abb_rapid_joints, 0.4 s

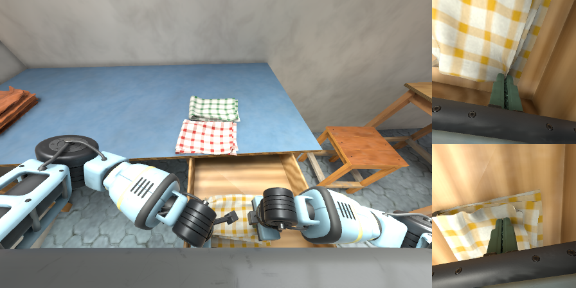R joints 66 41 -74 132 -134 96 170, 299 -138 689, -1 5 -100, -100 -4 0, 0. L joints 102 17 -110 129 58 -81 30, 266 34 709, 1 -4 -100, -100 -5 -1, 3. Torso joints 357. Base. Head 0 52. Camera 207 0 1251, 62 0 -78, 0 -100 0
T_ROB_R: MoveAbsJ [65.8,41.0,-74.3,132.3,-134.3,95.9,169.9], vmax, fine, tool0;
T_ROB_R: g_MoveTo 0.4;
T_ROB_L: MoveAbsJ [101.6,17.4,-110.1,128.9,58.0,-80.6,29.9], vmax, fine, tool0;
T_ROB_L: g_MoveTo 2.8;
Set_torso [357.0];
Set_base [0.0,0.0,0.0];
Set_head [-0.1,51.7];

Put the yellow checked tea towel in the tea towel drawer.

T_ROB_R: MoveAbsJ [65.6,41.0,-74.4,132.1,-134.3,95.7,169.8], vmax, fine, tool0;
T_ROB_R: g_MoveTo 5.2;
T_ROB_L: MoveAbsJ [100.6,16.4,-110.6,130.7,56.7,-82.1,32.6], vmax, fine, tool0;
T_ROB_L: g_MoveTo 5.8;
Set_head [-0.2,51.6];
